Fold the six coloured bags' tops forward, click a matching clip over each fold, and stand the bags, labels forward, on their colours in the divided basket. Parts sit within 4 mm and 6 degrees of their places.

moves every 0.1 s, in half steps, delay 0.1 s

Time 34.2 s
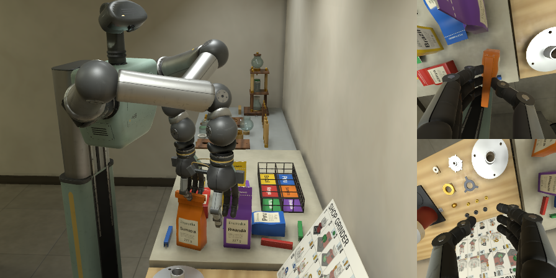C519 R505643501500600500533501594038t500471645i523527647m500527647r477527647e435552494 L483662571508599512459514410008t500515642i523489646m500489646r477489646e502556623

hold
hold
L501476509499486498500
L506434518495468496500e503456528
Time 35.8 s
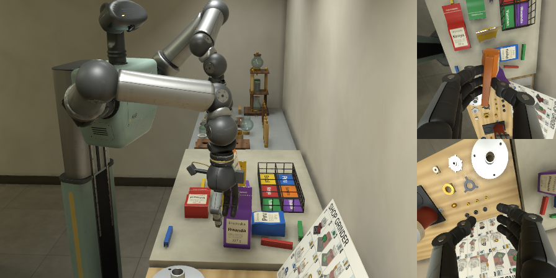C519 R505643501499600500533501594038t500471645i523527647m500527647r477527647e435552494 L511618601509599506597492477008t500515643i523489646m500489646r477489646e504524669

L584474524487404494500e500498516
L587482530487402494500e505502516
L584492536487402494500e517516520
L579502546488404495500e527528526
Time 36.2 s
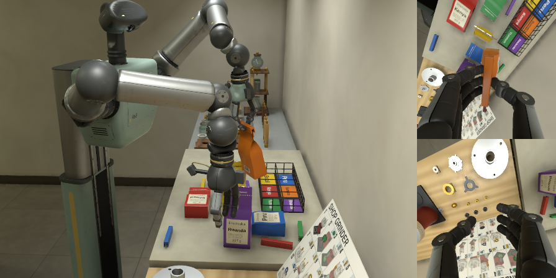C519 R506644501499600500533501594038t500471645i523527647m500527647r477527647e435552494 L530613606510599504587489549008t500515643i523489646m500489646r477489646e504523675

L578512556486404497500e531534537
L573518564486406497500e528532544
L566524572488408495500e517522544
L563528579488410495500e514522547
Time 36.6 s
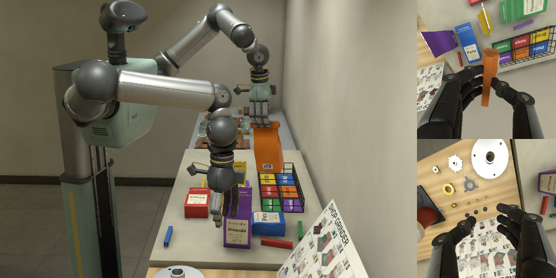C519 R506644501499600500533501594038t500471645i523527647m500527647r477527647e434553494 L547615616510599502533495594008t500515643i523489646m500489646r477489646e509529683

L558532582486410497500e518532554
L558536586487410498500
L556540590487412498500
L555542593487412498500
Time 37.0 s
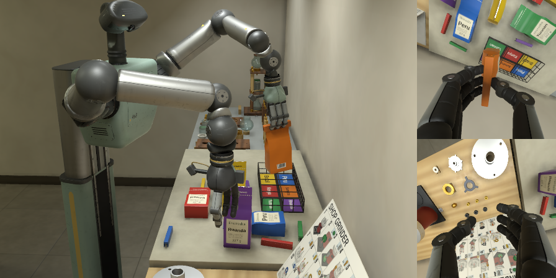C519 R505644501500600500533501594038t500471645i523527647m500527647r477527647e434552494 L561622633511599500467504594008t500515643i523489646m500489646r477489646e513536696

L552542595488416500500e510546557
L547544595488420500500e506544553
L546546593488422500500e505550551
L544550593488424500500e507556547
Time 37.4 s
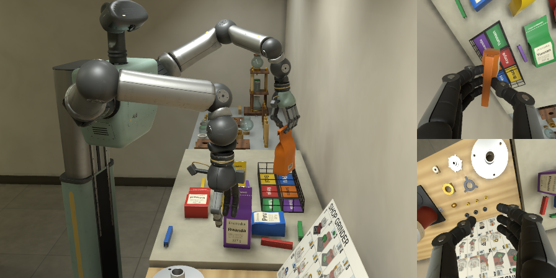C519 R506644501499600500533501594038t500471645i523527647m500527647r477527647e434552494 L573632653512599498417511555008t500515643i523489646m500489646r477489646e515546709

L536544576491438501500e504546535
L524536556493454500500e503532521
L509518527497474499500
hold
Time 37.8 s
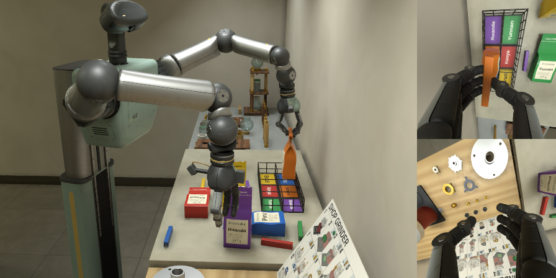C519 R506644501499600499533501594038t500471645i523527647m500527647r477527647e434553494 L581643670512599496401512511008t500515643i523489646m500489646r477489646e515556718

hold
hold
hold
hold
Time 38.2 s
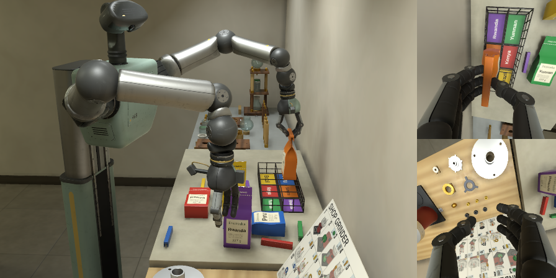C519 R506644501499600500533501594038t500471645i523527647m500527647r477527647e434553494 L581643671512599497401513507008t500515643i523489646m500489646r477489646e515556719

L497496499
hold
hold
L497496499
hold
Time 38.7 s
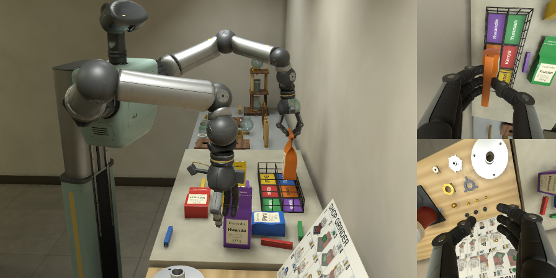C519 R506644501499600499533501594038t500471645i523527647m500527647r477527647e434553494 L581643670512599497401513507008t500515643i523489646m500489646r477489646e515556719

hold
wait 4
L497512499
L497530499
L497546499
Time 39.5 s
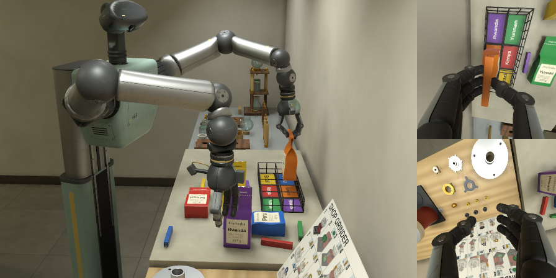C519 R506643501499600500533501594038t500471645i523527647m500527647r477527647e434553494 L581645670512599497401513507008t500515643i523489646m500489646r477489646e516556718

L498554501
L498552501
L498546501e515536494
L497532499
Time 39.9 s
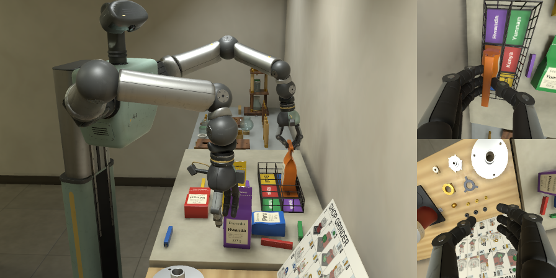C519 R506644501499600499533501594038t500471645i523527647m500527647r477527647e434553494 L581657670512599497401512507008t500515643i523489646m500489646r477489646e518562718

L496522500
L497508499
L497500499502498499500
hold
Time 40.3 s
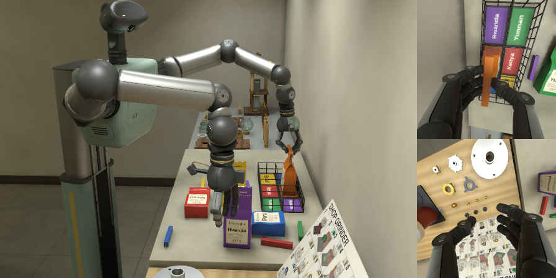C519 R506643501499600499533501594038t500471645i523527647m500527647r477527647e434552494 L581661670512599497401513507008t500515643i523489646m500489646r477489646e519566719

L496496500500500500500
L498496501
hold
hold
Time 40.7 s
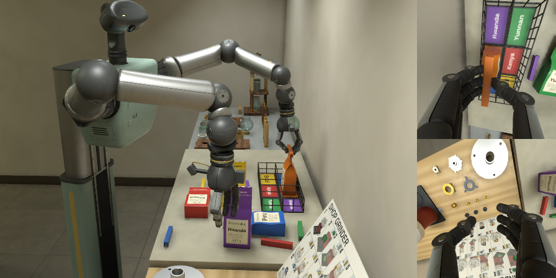C519 R506644501499600500533501594038t500471645i523527647m500527647r477527647e434553494 L581661670513599497401513506008t500515643i523489646m500489646r477489646e519566718

hold
hold
L497500502t500480490i500512495m500513495r500512495
Lt500498500i500501500m500501500r500501500
L496500500t500501500i500499500m500499500r500499500
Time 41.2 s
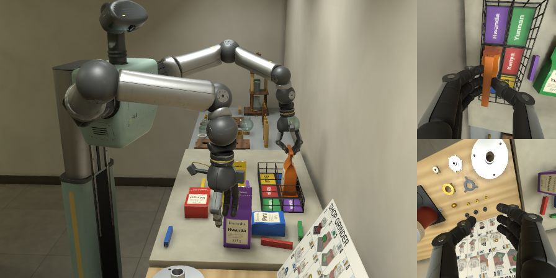C519 R506644501499600500533501594038t500471645i523527647m500527647r477527647e434552494 L581661670513599497401513507009t500515643i523489647m500489646r477489646e519566718

hold
Lt500500499i500500499m500500499r500500499
Lt500500499i500499500m500499500r500499500
L497500502t500504500i500496500m500496500r500496500
Lt500509501i500489500m500489500r500490500
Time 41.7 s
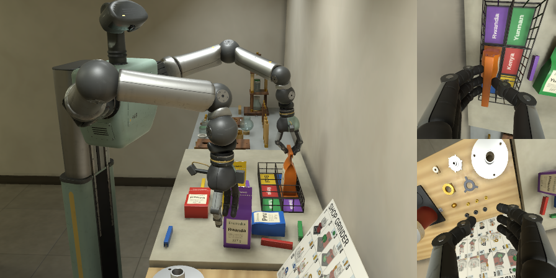C519 R506644501499600500533501594038t500471645i523527647m500527647r477527647e435553494 L581661670512599497401513507013t500518643i523486647m500486647r477486646e519566718

Lt500511502i500491500m500491500
Lt500507502r500494500
R498498504t500499500i500501500m500501500r500501500 L498494501r500497500
R504490530t500495500i500505500m500505500r500505500 L497462499501500502500t500504501i500495500m500495500r500495501
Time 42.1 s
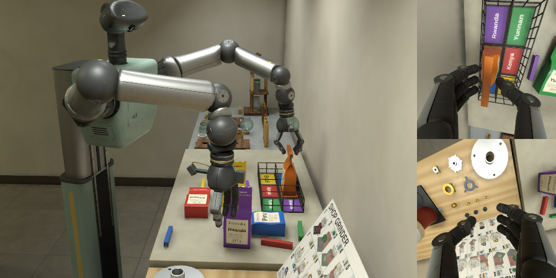C519 R506644501499600499533501594038t500471645i523527647m500527647r477527647e434553494 L581661670512599497401513507032t500527644i523477647m500477647r477478646e519566719

R511482566t500492500i500508500m500508500r500508500 L499424498501500506500t500503500r500496500
R522476599t500489500i500510500m500510500r500510500 L500406500502500515500t500501500
R532474621t500488500i500511500m500511500r500511500e561476543 L500410500503500521500e512450437
R547474626t500488500i500512500m500512500r500512500e573474557 L500440500503500517500r500499500e510460443
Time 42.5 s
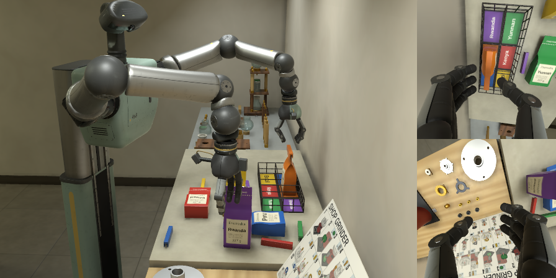C519 R509640517500600499533501594054t500463645i523535647m500535647r477535647e439551497 L581646670505600499400505507038t500529645i523473647m500473647r477474646e518561716

R555476621t500487500i500512500m500512500r500512500e579480562 L500478500
R564478616501498497500t500487500i500512500m500512500r500512500e578486568
R573480615501494490500t500487500i500512500m500512500r500512500e575490572
R579488609499490482500t500487500i500512500m500512500r500512500e564498564
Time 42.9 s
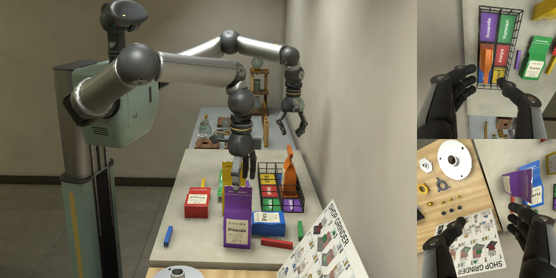C519 R523635543501600499532501595083t500449645i523550647m500550647r477550647e455545510 L581641670500600500400500507038t500529645i523473647m500473647r477473646e519555709

R582498603498484473500t500488500i500512500m500512500r500512500e555504558
R576518597497482467500t500487500i500511500m500511500r500511500e548514550
R572536597495480464500t500489499i500509499m500509499r500509499e547522549
R555564593493480465500t500493499
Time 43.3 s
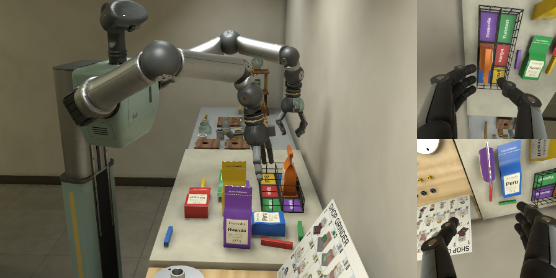C519 R541637565520598498521498598111t500435646i523564647m500564647r477564647e467545523 L581641670500600500400500507038t500529645i523473647m500473647r477473646e519555709

R535588586492482467500
R512606574494486474500i500501500m500501500r500501500
R494614564496490481500t500499500e546566538
R483622557e543572542
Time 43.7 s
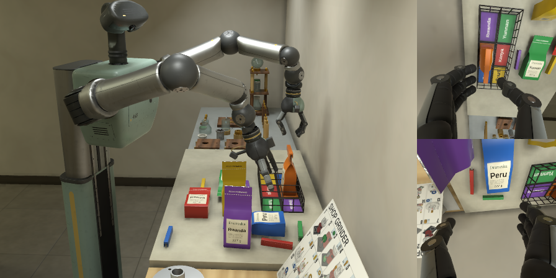C519 R548656583540592496509500600119t500431645i523568646m500568646r477568646e477555532 L581641670500600500400500507038t500529645i523473647m500473647r477473646e519556709

R476620549e539576542
R477602535e529572534
R481576523e519556524
R487542510
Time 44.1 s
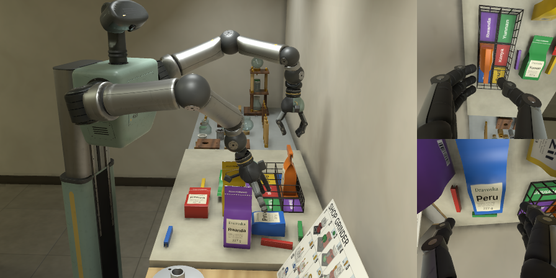C519 R544680593542591496508501600120t500430645i523568646m500568646r477568646e486570541 L581642670500600500400500507038t500529645i523473647m500473647r477473646e519555709

hold
R496498498
hold
hold
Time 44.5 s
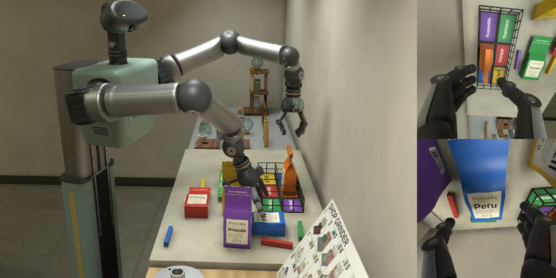C519 R543683594542591496508501600120t500430645i523568646m500568646r477568646e487574542 L581641670500600500400500507038t500529645i523473647m500473647r477473646e519555709

hold
hold
R497498495
hold
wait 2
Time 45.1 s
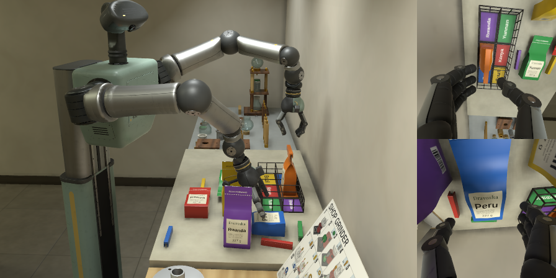C519 R543683594542591496508501600120t500430645i523568646m500568646r477568646e487574542 L581641670500600500400500507038t500529645i523473647m500473647r477473646e519555709

R503522498t500504500i500497500m500497500r500497500
R509546495t500507500i500493500m500493500r500493500
R510560494t500510500i500490500m500490500r500490500
R511560496499500498500t500510500i500490500m500490500r500490500e508544518
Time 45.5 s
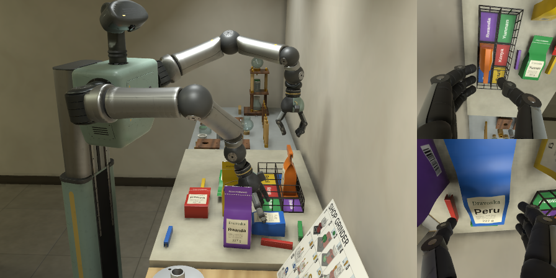C519 R545690593542591496508501600110t500435645i523563647m500563647r477563647e487577543 L581641670500600500400500507038t500529645i523473647m500473647r477473646e519555709

R508550498t500508500i500489500m500489500r500489500e510536520
R506536499t500506500i500489500m500489500r500489500
R503522498t500506500i500489500m500489500r500489500
R499510498t500506499i500488500m500488500r500488500e499522494
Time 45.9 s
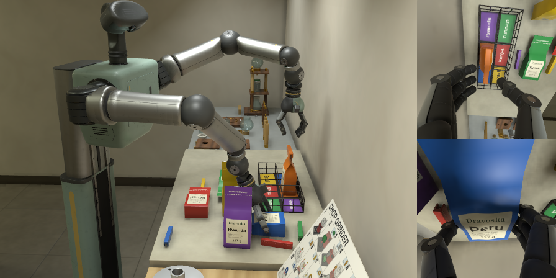C519 R547700593543590496508501600089t500444645i523550646m500550646r477550646e488585546 L581641670500600500400500507038t500529645i523473647m500473647r477473646e519556709

R499504498t500501500i500499500m500499500r500499500
hold
Rt500505501i500499500m500499500r500499500
Rt500507501
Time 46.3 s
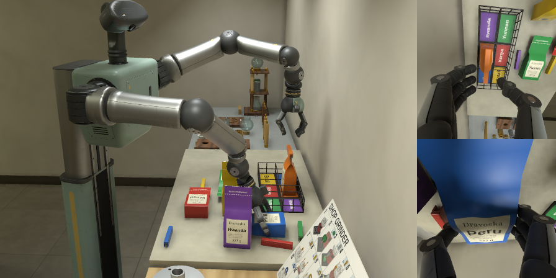C519 R547701593543590496508501600086t500444645i523547646m500547646r477547646e488588545 L581641670500600500400500507038t500529645i523473647m500473647r477473646e519555709

Rt500507501i500493500m500492500r500492500
Rt500509500i500492500
R497492499m500492500r500492500
R496462500t500509500m500494500r500494500
R498428504
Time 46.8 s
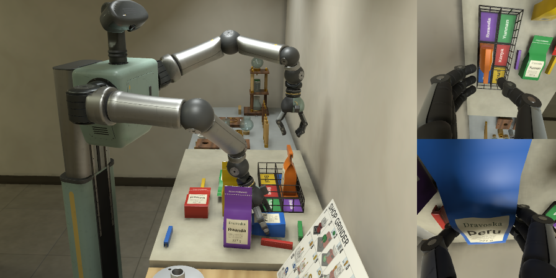C519 R547700593542590496508501600080t500447645i523544647m500544647r477544647e488588545 L581641670500600500400500507038t500529645i523473647m500473647r477473646e519555709

R494404513e499442498
R484396521503502501500e493432497
R471396526513510499500e487440482
R457406526528522500500
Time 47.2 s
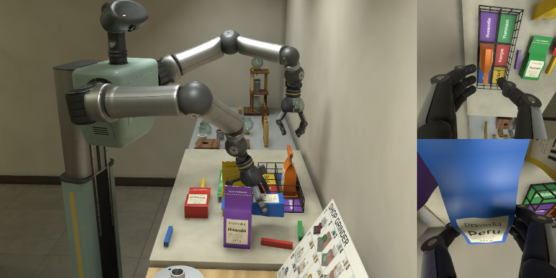C519 R545680596543590497509499600078t500448645i523543647m500543647r477543647e487576543 L581641670500600500400500507038t500529645i523473647m500473647r477473646e519555709

R439422518543534502500t500509500i500494500m500493500r500494500
R421438505556544504500
R408458494565548508500e433528375
R406474486565548512500e418544374
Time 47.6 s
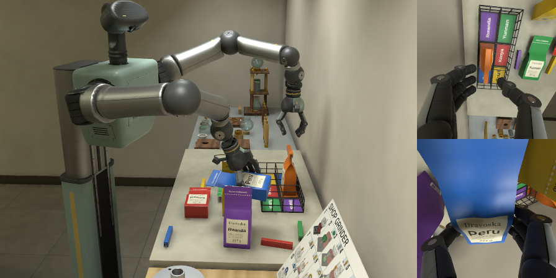C519 R531665600543589517535466587075t500449645i523542647m500542647r477542647e479571527 L581641670500600500400500507038t500529645i523473647m500473647r477473646e519556709

R404488483568548520500e401560377
R402498479571548525500e382572379
R406504479570546531500e368574395
R406512479570544535500e357576415
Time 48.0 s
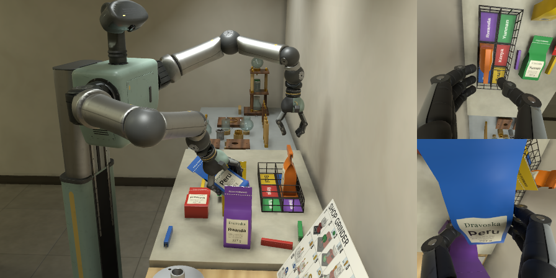C519 R511663597542579544568440543074t500449645i523541647m500541647r477541647e458582500 L581641670500600500400500507038t500529645i523473647m500473647r477473646e519556709

R411524483568540541500e359570435
R414538488566536545500e372562457
R425558496566532549500e401558478
R443574501562526549500
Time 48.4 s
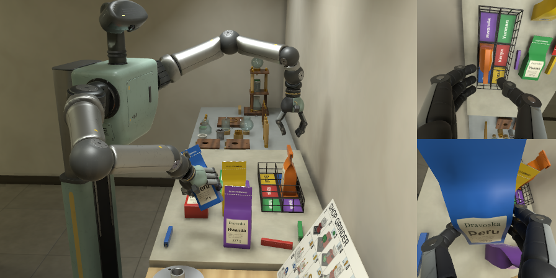C519 R492669594536563569590457492074t500449645i523541647m500540647r477540647e429597486 L581641670500600500400500507038t500529645i523473647m500473647r477473646e519556709

R460592503554520547500
R473598502543516542500
R485586502528510528500
R492564502513504513500e521534516
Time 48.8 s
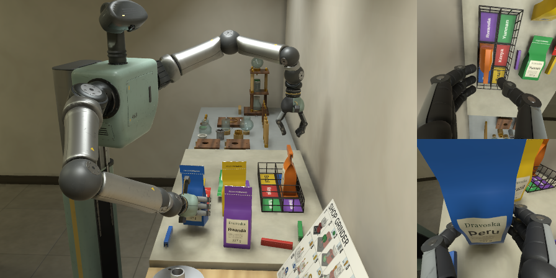C519 R484688595529545584595496469073t500450645i523541647m500540647r477540647e421610487 L581641670500600500400500507038t500529645i523473647m500473647r477473646e519556709

R497532502e517514509
hold
hold
R498504501498500501500
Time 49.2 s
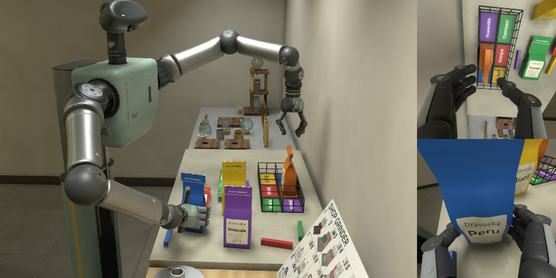C519 R484694596529543586595500468073t500450645i523540647m500540647r477540647e423614489 L581641670500600500400500507038t500529645i523473647m500473647r477473646e519555709

Rt500506501i500497500m500497500
R497502499t500502500i500499500m500499500r500499500
R496500500500500500500t500499500i500501500m500501500r500501500
R496500500
R496500500t500499500i500501500m500501500r500501500
R494500501t500499500i500501500m500501500r500501500
